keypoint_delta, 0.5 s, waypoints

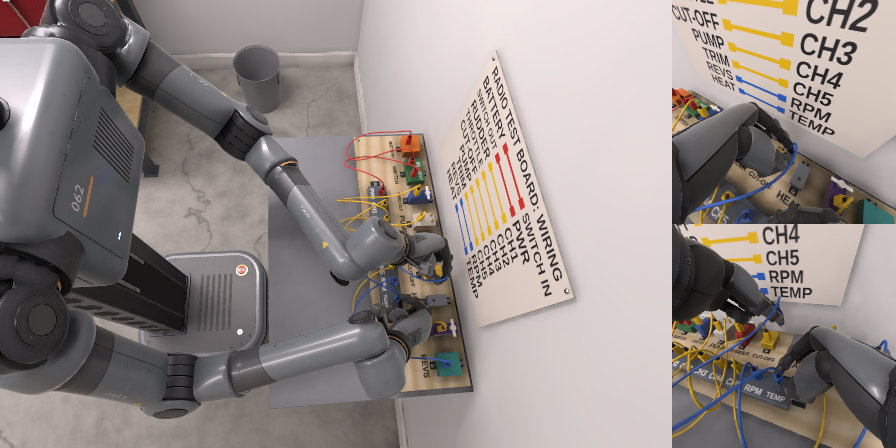R 178 801 155, -15 77 61, 99 12 10, 0, tips 9 37 122, 24 54 124, 6 45 64, -13 42 57. L 253 749 200, 43 78 -46, -61 -13 -78, 0, tips 17 -37 123, 25 -59 125, 6 -45 63, -14 -43 56. Base. Camera 850, 5 92 38, 100 -5 0

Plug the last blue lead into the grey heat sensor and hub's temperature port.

R500502501489498499510500501t508489501i501512501m500499511r500498509 L501501501500500499500500499t504488496i499512496m500500500r500500500 B500500500
